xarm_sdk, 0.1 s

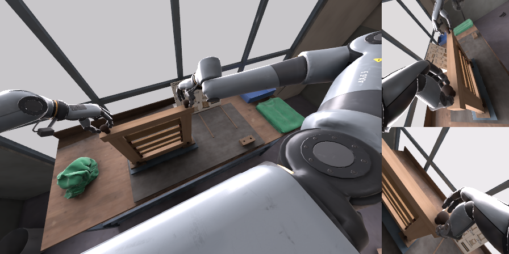R 538 -192 441, 0 0 -100, 94 35 0, 44, tips 17 16 123, 26 77 124, 6 77 125, -13 40 66. L 535 175 442, 1 0 -100, -38 93 0, 27, tips 16 -22 124, 25 -66 125, 6 -65 125, -13 -40 67. Base. Head -24 55. Camera 116 -30 871, 52 -23 -82, -41 -91 0
right.set_servo_cartesian([538.3, -192.4, 441.1, 179.8, 0.1, 110.3])
right.set_gripper_position(394)
right.move_thumb(16.9, 16.2, 123.3)
right.move_index(26.3, 77.1, 124.4)
right.move_middle(5.6, 77.1, 124.8)
right.move_ring(-13.1, 40.0, 66.3)
left.set_servo_cartesian([534.9, 175.2, 441.8, 179.9, 0.4, -157.9])
left.set_gripper_position(241)
left.move_thumb(16.5, -22.0, 123.8)
left.move_index(25.3, -66.3, 125.0)
left.move_middle(5.6, -65.1, 125.1)
left.move_ring(-13.1, -40.5, 66.7)
base.move(0.0, 0.0, 0.0)
head.move(-23.9, 55.0)

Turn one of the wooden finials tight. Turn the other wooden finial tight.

right.set_servo_cartesian([538.0, -191.7, 441.4, 179.8, 0.1, 110.3])
right.set_gripper_position(393)
right.move_thumb(17.0, 16.1, 123.3)
right.move_index(26.5, 77.4, 124.4)
right.move_middle(5.6, 77.4, 124.5)
right.move_ring(-13.2, 40.1, 66.1)
left.set_servo_cartesian([534.9, 176.2, 441.6, 179.9, 0.4, -157.9])
left.set_gripper_position(76)
left.move_thumb(19.5, -50.4, 115.3)
left.move_index(24.2, -54.6, 120.9)
left.move_middle(5.6, -55.7, 120.0)
left.move_ring(-13.1, -40.5, 63.7)
